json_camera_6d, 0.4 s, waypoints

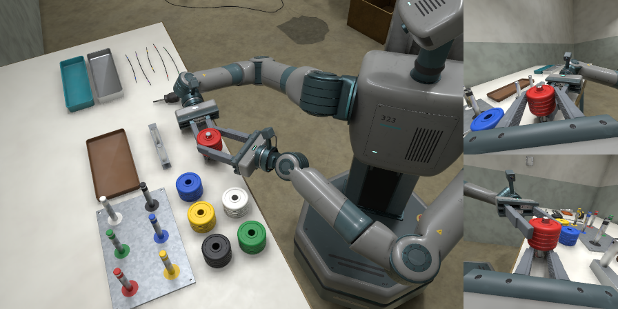R -59 -6 1132, 34 84 -41, -94 31 -15, 30. L -63 -42 1088, -83 -28 48, 53 -68 51, 69. Camera 875, -9 -64 -76
{"right": {"position": [-0.059, -0.006, 1.132], "rotation": [0.002, -0.439, -0.899, -0.940, 0.307, -0.152], "gripper": 0.030}, "left": {"position": [-0.063, -0.042, 1.088], "rotation": [-0.187, -0.682, -0.707, 0.525, -0.678, 0.515], "gripper": 0.069}}

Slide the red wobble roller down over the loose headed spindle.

{"right": {"position": [-0.061, -0.013, 1.136], "rotation": [0.001, -0.440, -0.898, -0.940, 0.306, -0.151], "gripper": 0.032}, "left": {"position": [-0.062, -0.043, 1.087], "rotation": [-0.185, -0.681, -0.708, 0.526, -0.677, 0.514], "gripper": 0.059}}
